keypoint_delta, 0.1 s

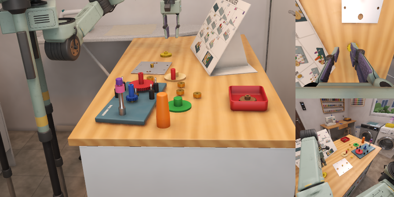R 87 358 1552, 0 100 0, -97 0 26, 32. Base. Camera 473, -3 40 92, 100 6 0

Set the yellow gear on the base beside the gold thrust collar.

R500500499500499501500499501 B499510500
